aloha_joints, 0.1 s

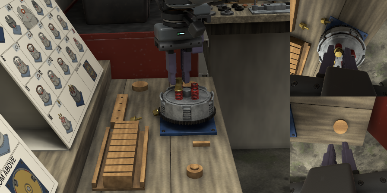R joints -20 3 -10 107 7 -87 -11, 309 -201 120, 0 0 -100, 26 -97 0, 17. L joints 9 -1 -37 77 -45 -83 6, 357 -20 106, 0 0 -100, -97 -25 0, 21. Torso joints 786. Base. Camera 374 922 468, 6 -92 -40, -100 -4 -5
[0.162, -0.021, -0.645, 1.345, -0.781, -1.457, 0.096, 0.22, -0.342, 0.056, -0.182, 1.863, 0.129, -1.516, -0.200, 0.18, 0.786, 0.000, 0.000, 0.000]

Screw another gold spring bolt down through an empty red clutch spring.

[0.116, -0.028, -0.641, 1.383, -0.561, -1.480, 0.325, 0.22, -0.342, 0.057, -0.182, 1.863, 0.129, -1.516, -0.200, 0.18, 0.786, 0.000, 0.000, 0.000]
